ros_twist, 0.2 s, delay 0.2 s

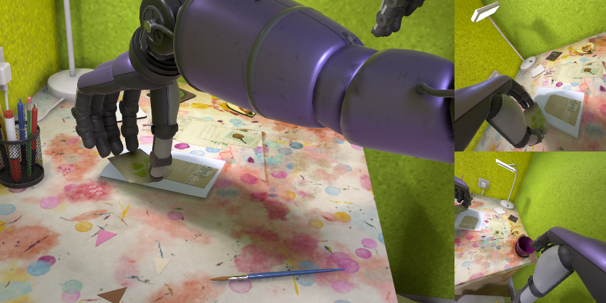R 347 -51 261, 1 8 -100, 94 -34 -2, 168, tips 26 -19 216, 37 182 218, 7 183 219, -22 184 213, -49 181 180. L 708 383 74, 2 -1 -100, -92 39 -3, 81, tips 27 -28 217, 36 -133 219, 7 -137 220, -22 -129 213, -48 -133 191. Camera 156 1092 591, 41 -77 -49, -86 -50 7

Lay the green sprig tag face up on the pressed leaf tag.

right_twist: {linear: {x: 0.000, y: 0.000, z: 0.000}, angular: {x: 0.00, y: 0.00, z: 0.00}}
right_gripper: {position: 0.168}
right_thumb: {thumb_x: 0.000, thumb_y: 0.000, thumb_z: 0.000}
right_index: {index_x: 0.000, index_y: 0.000, index_z: 0.000}
right_middle: {middle_x: 0.000, middle_y: 0.000, middle_z: 0.000}
right_ring: {ring_x: 0.000, ring_y: 0.000, ring_z: 0.000}
right_little: {little_x: 0.000, little_y: 0.000, little_z: 0.000}
left_twist: {linear: {x: -0.027, y: -0.217, z: 0.019}, angular: {x: -0.01, y: 0.02, z: 0.45}}
left_gripper: {position: 0.066}
left_thumb: {thumb_x: 0.000, thumb_y: 0.000, thumb_z: 0.000}
left_index: {index_x: 0.000, index_y: 0.000, index_z: 0.000}
left_middle: {middle_x: 0.000, middle_y: 0.000, middle_z: 0.000}
left_ring: {ring_x: 0.000, ring_y: 0.000, ring_z: 0.000}
left_little: {little_x: 0.000, little_y: 0.000, little_z: 0.000}
